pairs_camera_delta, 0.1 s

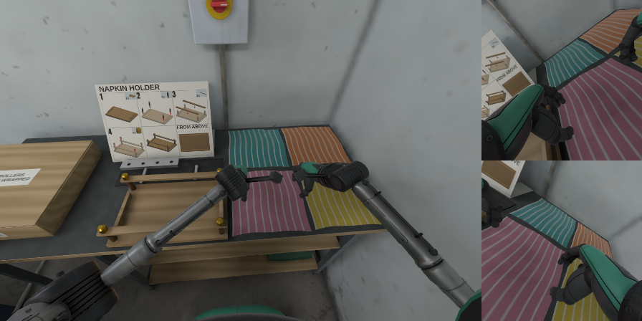R 199 87 651, -14 66 74, -6 -75 66, 50, tips 15 14 124, 23 79 125, 6 79 125, -10 40 66, -21 39 60. L 9 97 639, 10 66 75, 7 75 -66, 50, tips 15 -14 124, 24 -79 125, 7 -80 125, -10 -40 66, -22 -39 59. Base. Head -4 44. Camera 593, 0 -69 -73

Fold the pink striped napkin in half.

R: position x=-1 y=+13 z=+14 rotation rx=+0.1 ry=+0.3 rz=-0.3 grip=+1 thumb thumb_x=+0 thumb_y=+0 thumb_z=+0 index index_x=+0 index_y=+0 index_z=+0 middle middle_x=+0 middle_y=+0 middle_z=+0 ring ring_x=+0 ring_y=+0 ring_z=+0 little little_x=+0 little_y=+0 little_z=+0 | L: position x=+0 y=+12 z=+15 rotation rx=+0.1 ry=+0.0 rz=-0.1 grip=-1 index index_x=+0 index_y=+0 index_z=+0 middle middle_x=+0 middle_y=+0 middle_z=+0 ring ring_x=+0 ring_y=+0 ring_z=-1 little little_x=+1 little_y=+0 little_z=-1 | base forward=+0 left=+0 turn_left=+0.0
